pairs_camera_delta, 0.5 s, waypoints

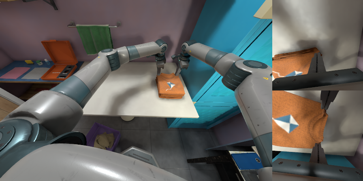R 359 -146 802, 7 53 85, 0 -85 53, 2. L 198 -149 802, 16 53 84, 0 -85 53, 2. Base. Head 18 50. Camera 601, 0 -64 -77

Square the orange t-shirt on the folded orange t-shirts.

R: position x=+0 y=+2 z=+4 rotation rx=+0.2 ry=+0.1 rz=+0.0 grip=-2 | L: position x=+0 y=+2 z=+4 rotation rx=+0.5 ry=+0.0 rz=+0.0 grip=-2 | base forward=+0 left=+0 turn_left=+0.0
